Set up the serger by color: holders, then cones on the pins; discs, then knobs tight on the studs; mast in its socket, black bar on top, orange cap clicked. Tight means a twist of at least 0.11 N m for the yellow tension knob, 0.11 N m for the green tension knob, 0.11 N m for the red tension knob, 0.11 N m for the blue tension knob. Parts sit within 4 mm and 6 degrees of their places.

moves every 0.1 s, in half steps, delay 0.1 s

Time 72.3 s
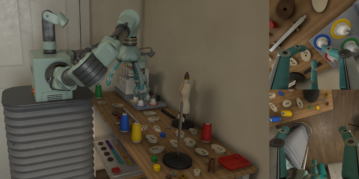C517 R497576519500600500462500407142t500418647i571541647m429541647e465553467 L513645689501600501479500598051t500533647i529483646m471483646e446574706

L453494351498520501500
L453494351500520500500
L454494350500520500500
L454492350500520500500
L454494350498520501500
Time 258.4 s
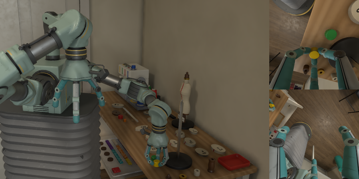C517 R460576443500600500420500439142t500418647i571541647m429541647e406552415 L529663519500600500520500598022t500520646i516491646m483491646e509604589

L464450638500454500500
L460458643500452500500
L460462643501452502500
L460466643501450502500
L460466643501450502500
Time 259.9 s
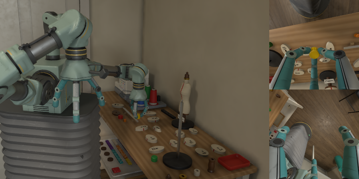C517 R460576444500600500420500439142t500418647i571541647m429541647e406553415 L508642599500600500428500569022t500520646i516491646m483491646e491600668

L466468626500456500500e405492594
L471474604502462499500e419496572
L481482570
hold
L495494515501496502500
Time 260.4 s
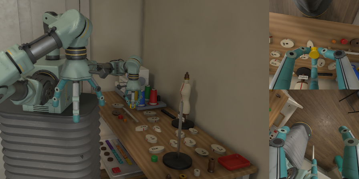C517 R460576444500600500420500439142t500418647i571541647m429541647e406553415 L502637620501600500412501548022t500520646i516491646m483491646e476599682

hold
hold
hold
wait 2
L497500499
hold
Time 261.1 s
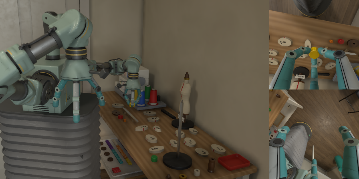C517 R460576444500600500420500439142t500418647i571541647m429541647e406553415 L502636621500600500412500548022t500520646i516491646m483491646e476599682

hold
hold
Lt500486494i482510490m518508491
hold
hold
B499502500
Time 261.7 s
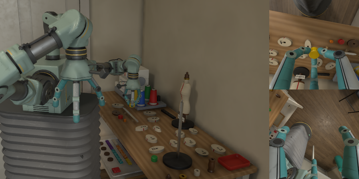C517 R460576444500600500420500439142t500418647i571541647m429541647e406553415 L502637621500600500412500548022t500520646i517491646m484491646e476599682

B494510500
L498498501 B488521500
B481533500
B476542500
B471551500
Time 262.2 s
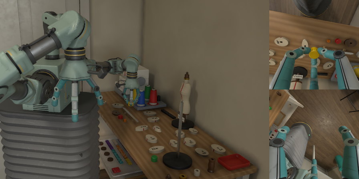C517 R456577452500600501420500439142t500418647i571541647m429541647e401552427 L498636629499600501412499548022t500519646i517491646m484490646e470599695

B468557500
B466561500
B465561500
B466560500
B467557500
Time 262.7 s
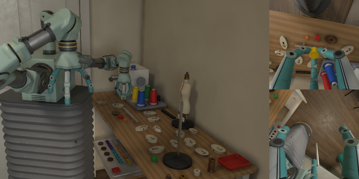C517 R444576484500600500420500439142t500418647i571541647m429541647e389553458 L486637661500600500412500548022t500520646i517491646m484490646e458599725

B471551500
B475543500
B481534500
B487523500
B494511500
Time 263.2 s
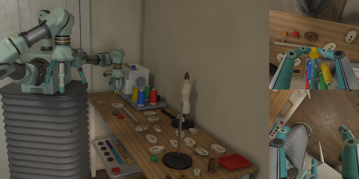C517 R434576509500600500420500439142t500418647i571541647m429541647e380553480 L476637685500600500412500548022t500520646i517491646m484490646e450599746

Lt500487493i482509490m517510490
hold
hold
hold
hold
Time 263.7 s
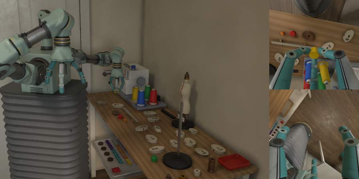C517 R434577508500600500420500439142t500418647i571541647m429541647e380553481 L476637685499600500412499548022t500519645i516490646m483491646e450599747

hold
hold
hold
hold
hold
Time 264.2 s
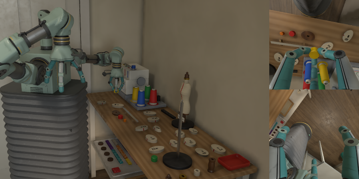C517 R434576509500600500420500439142t500418647i571541647m429541647e380553481 L476637686500600500412500548022t500519645i516490646m483491646e450599747

hold
hold
hold
L501484529500490500500t500487494i482510490m518509491
L504472561500482500500
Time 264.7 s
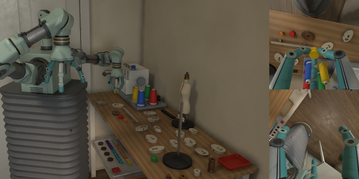C517 R434576509500600500420500439142t500418647i571541647m429541647e380553481 L476637686500600500412500548022t500519645i516490646m483491646e449599747

L509454600500470500500
L511446624500462500500
L512438637500458500500
L513436642500456500500
L513434642502456499500
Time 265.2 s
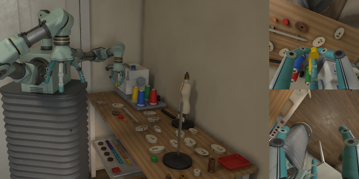C517 R434576509500600500420500439142t500418647i571541647m429541647e380553481 L478628705499600500404499528022t500519645i516490646m483491646e434589758

L513436642502456499500
L513436642502454499500
L514436643502454499500
L513436642500454500500
L514438636500458500500
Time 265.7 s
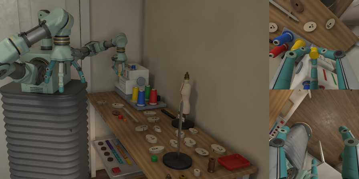C517 R434576509500600500420500439142t500418647i571541647m429541647e380553481 L481616733499600500400499498022t500519645i516490646m483491646e422582763

L509450609500466500500
L507464578502476499500
L504474554502482499500
L503478540502486499500
L502480538502488499500
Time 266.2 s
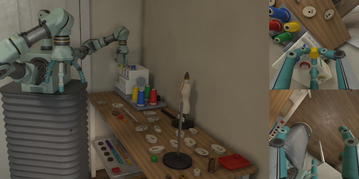C517 R434576509500600500420500439142t500418647i571541647m429541647e380553481 L483608752500600500402499478022t500519645i516490646m483491646e421580763

L504480537502488499500
L502482538502488499500
L502480538502488499500
L503480540502488499500m519508490
L503480540500486500500
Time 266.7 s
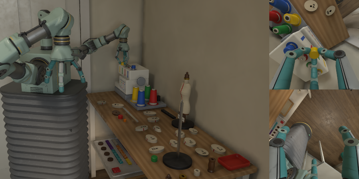C517 R434576509500600500420500439142t500418647i571541647m429541647e380553481 L483605759500600500404500470022t500519645i516490646m483491646e421578763

L503478540500486500500
L500478539500486500500
L500478539502488499500
L501478541502488499500
L505470562502482499500
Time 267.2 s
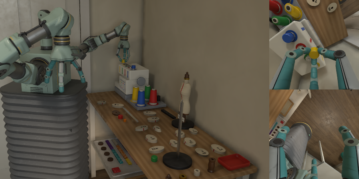C517 R434576509500600500420500439142t500418647i571541647m429541647e380553481 L484601767500600500407500462022t500519645i516490646m484490646e422574762

L508458591500472500500
L510464618500458500500e535438477
L510484629500446500500e552440471
L507518613502444499500e545462478
L505548579503448498500
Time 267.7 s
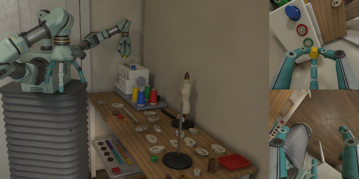C517 R434576509500600500420500439142t500418647i571541647m429541647e380553481 L486596786499600499419499442022t500519645i516490646m484490646e429564758

L502554543503462498500
L500540519
hold
hold
hold
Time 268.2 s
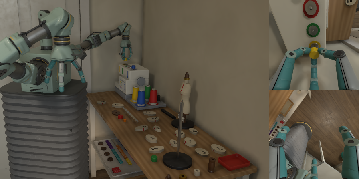C517 R434576510500600500420500439142t500418647i571541647m429541647e380553481 L487604794500600500432500427022t500519645i516490646m484490646e430566759

hold
hold
Lm518510490
L498496497
hold
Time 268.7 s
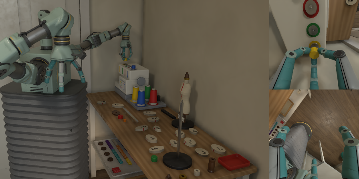C517 R434576509500600500420500439142t500418647i571541647m429541647e380553481 L487604794500600500432501427022t500519645i516490646m483491646e429567759

hold
hold
L496496498
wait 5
L497500499
L496504498
L496508498
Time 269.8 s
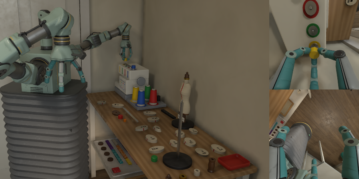C517 R434576509500600500420500439142t500418647i571541647m429541647e380553481 L487605793500600500432501427022t500519645i516490646m483491646e429567759

L496508498
L496510498
L496510498
L496512498
L495512499
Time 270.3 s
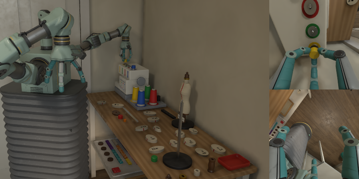C517 R434576509500600500420500439142t500418647i571541647m429541647e380553481 L487607793500600500432501427022t500519645i516490646m483491646e428569759

L497510499
L497510499
L499508498
L496504498
hold
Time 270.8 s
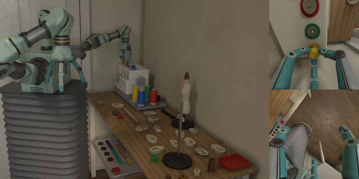C517 R434576509500600500420500439142t500418647i571541647m429541647e380553481 L487609793501600500432501427022t500519645i516490646m483491646e428570760

hold
hold
L497500499498514501500
L497498499498536501500
L497498499500574500500
L497498499500610500500m519509490
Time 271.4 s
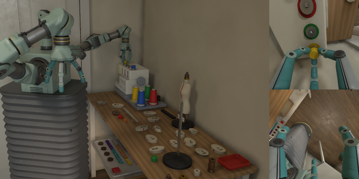C517 R434576509500600500420500439142t500418647i571541647m429541647e380553481 L487609793500600500422500437022t500519645i516490646m483491646e428569760

L499498498500636500500
L499498498500650500500
L499498498500654500500
L499498498500654500500
L499498498500654500500
